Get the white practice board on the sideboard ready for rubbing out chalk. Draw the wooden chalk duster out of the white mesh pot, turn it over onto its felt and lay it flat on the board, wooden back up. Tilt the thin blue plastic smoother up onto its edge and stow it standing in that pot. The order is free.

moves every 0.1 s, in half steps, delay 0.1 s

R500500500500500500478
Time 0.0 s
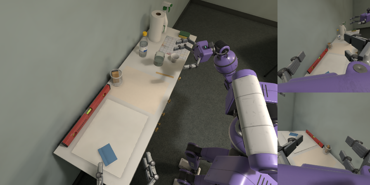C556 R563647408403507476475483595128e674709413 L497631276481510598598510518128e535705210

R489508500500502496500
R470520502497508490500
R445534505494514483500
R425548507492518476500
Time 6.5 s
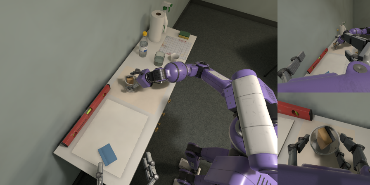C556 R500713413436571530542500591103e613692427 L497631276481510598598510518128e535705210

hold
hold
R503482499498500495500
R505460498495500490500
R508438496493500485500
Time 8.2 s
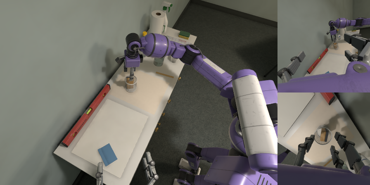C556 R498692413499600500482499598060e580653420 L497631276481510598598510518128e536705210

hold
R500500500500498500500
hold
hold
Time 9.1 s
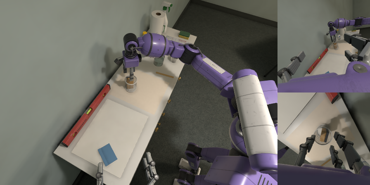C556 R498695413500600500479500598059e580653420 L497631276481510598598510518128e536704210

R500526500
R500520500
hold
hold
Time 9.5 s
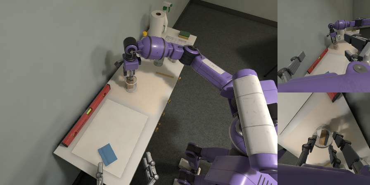C556 R498700414500600500479500598051e580655420 L497631276481510598598510518128e536704210

R500500500500500500466
hold
hold
hold
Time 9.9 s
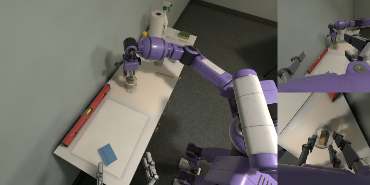C556 R498700414500600500479500598042e580655420 L497631276481510598598510518128e536704210

hold
hold
hold
hold
R500484500 L500508513497502501460
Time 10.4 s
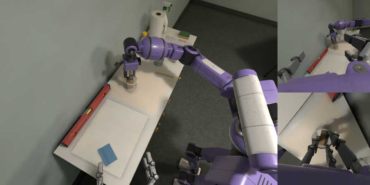C556 R498700414500600500479500598028e580655420 L497631276481510598598510518128e536704210

R500464500 L501518526494506504460
R500444500502500501500 L502528541489508507460
R503432499501498503500e506454502 L502538552486510508500
R508422495504500508500e517442511 L503544561484512509500
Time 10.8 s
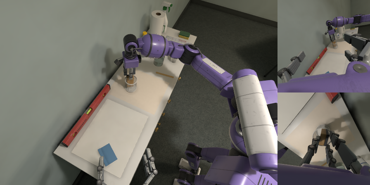C556 R498692413500600500479499598028e580649420 L497636282485515598598515512128e535705212

R514418492505500515500e532454518 L504546563484512509500
R520426482501502520500e540470523 L504544565484512509500e485498518
R524440470494506521500 L504546565482512508500e480498518
R522468453480512520500 L504548565482514508460
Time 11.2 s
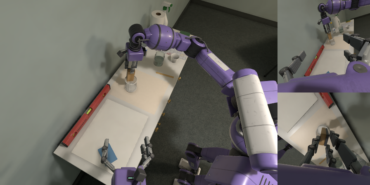C556 R501675410487599503480495598028e588641425 L498646297494526596598522501110e532705216

R517484436466516522500 L504544565483514511476
R518502428460516522500 L502546565486514510500
R517506425456516520500e550544527 L502546565486514510500
R517508425453516517500 L501546566485514507500
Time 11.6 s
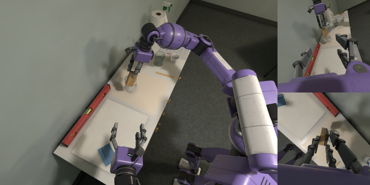C556 R505672396470594483491515598028e600647431 L499656311502537593595529487082e528704221

R517508425450516514500 L503546567485516507500
R518506423450514514500 L504546565486516510500
R518504423451514512500 L503544563486516510500e478496543
R517504425452512510500 L503542561486514508500
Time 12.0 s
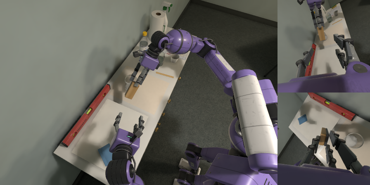C556 R509674378455577454499551586028e611656435 L499667327511549587589533470077e522702229

R515506429452510510500 L501538556489512507500
R512504445461508507500 L502530541492510505500
R507502462473506505500 L502520529494508504500
R504500478484502503500 L501510515
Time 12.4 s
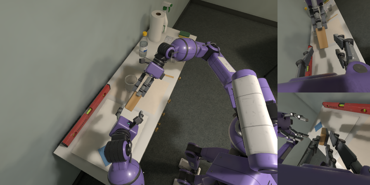C556 R512674366448559438501573568028e618663436 L500674337516555582585534460077e519701236

R502502490491500501500 L498506506
hold
L500500500498500499500
hold
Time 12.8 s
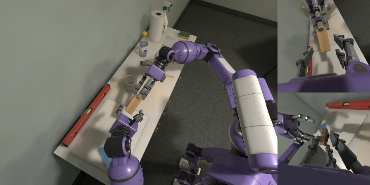C556 R512675364448556436501576566028e619664436 L500675338516556582585534460077e519701237

hold
L503508510
L506516524
L509522533
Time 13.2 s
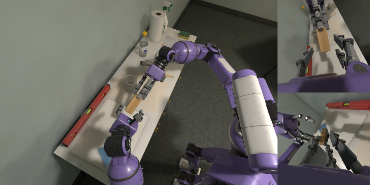C556 R512675364448556436501575566028e619664436 L500676339516556581585534460077e519702238

L508524537502498501500
L507524532
L506520525
L503510514
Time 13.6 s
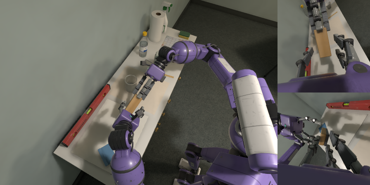C556 R512675364448556436501575566028e619664436 L502681347516556582585534460077e520704242

hold
L500500500
L500500500500500500460
L500500500500500500460
L500500500500500500460
hold
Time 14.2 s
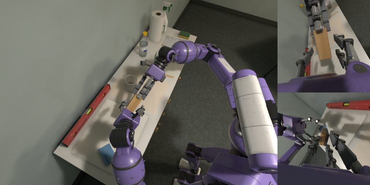C556 R512675364448556436501575566028e619664436 L502682348515556582585534460077e520705242

hold
L500500500500500500464
hold
R500498500499502502500
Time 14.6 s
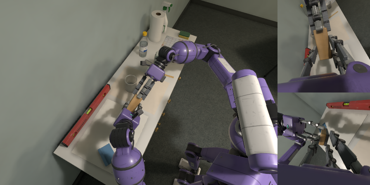C556 R512675364448556436500575566028e619664436 L502682348515556582585534461044e520705242

hold
hold
hold
R498500499500500500521
hold
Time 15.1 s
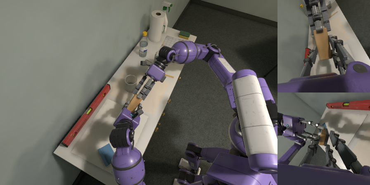C556 R512675364448556436501575566028e619664436 L502682348515555582585534461044e520705242

R500500500
hold
hold
hold
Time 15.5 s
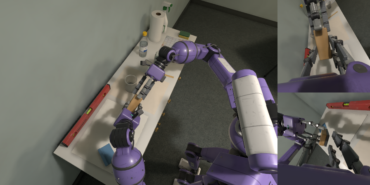C556 R512675364448556436500575566049e619664436 L502682348515556582585534460044e520705242

R503498503 L497504497498500499500
R507492511 L495512492494498498500
R513486517 L491528484484498498500e497492497
R517484523 L487546478474496497500
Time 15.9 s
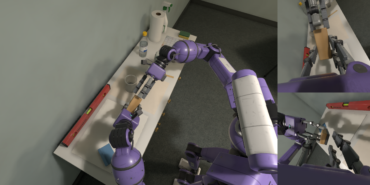C556 R514673366447556436500575566049e621663437 L501685346515560578586531459044e520704241

R519484524 L484558475465496496500
R516486521 L483568470456494497500
R510490512 L484572469452494497500
L484572469452492497500
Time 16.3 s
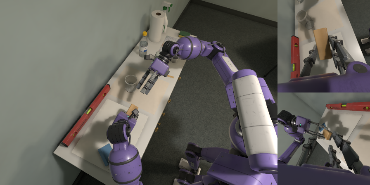C556 R517670370447556436501575566049e625660437 L498700340514581557588516455044e516697241

L485568471456492499500e477458504
L486562474460492500500e478456502
L489552479468494501500e483460500
L492542486481496499500e490474498
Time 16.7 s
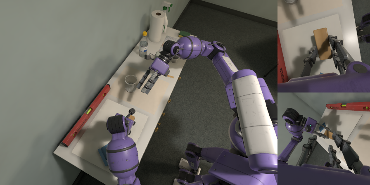C556 R517670370448556436501575566049e625660437 L495713335512594531591502458044e512689242

L496532492491498501500
L499526497
L500518500500500500500
L500514500
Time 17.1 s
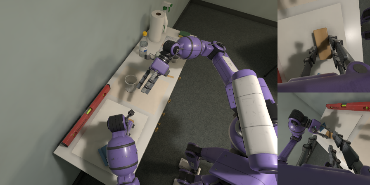C556 R517670370448556436501575566049e625660437 L494719334512595527591501459044e512689241

L500508500
hold
hold
L500504500500500500523
hold
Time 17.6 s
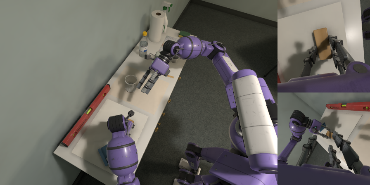C556 R517670370448556436500575566049e625660437 L494720334512596527591501459044e512689241

hold
hold
hold
hold
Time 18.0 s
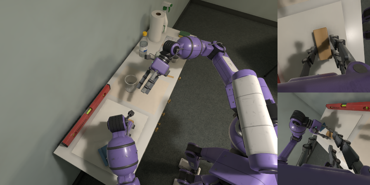C556 R517670370448556436501575566049e625660437 L494721334512596527591500459067e512689241

hold
hold
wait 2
R499500502500500500479 L500482500
L499462497500500500471
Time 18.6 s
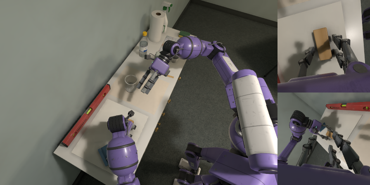C556 R517670371448556436501575566049e625660437 L494719334512595527591500459067e512688241

R500500500 L495450492498494499500
L487450483494484498500e488460493
L473466462489472496500e489448477
L461486445485458494500e494456470
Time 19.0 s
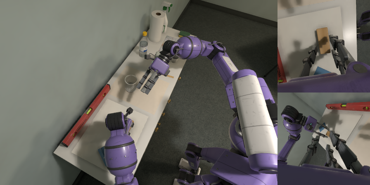C556 R517670371448556436500575566028e625660437 L491710329510597524595498470038e509680239

L454500434481450495500e499458463
L452506429480446497500e501458462
L450506428481444499500e504468465
L452508427481444499500e504476472
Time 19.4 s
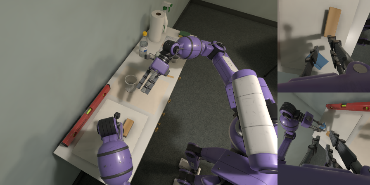C556 R517670371448556436500575566028e625660437 L480710314505599513599494510038e510672232

L450510428481444499500e505482476
L451510431482448502500e505488481
L458516440486458503500
L469520452490470503500
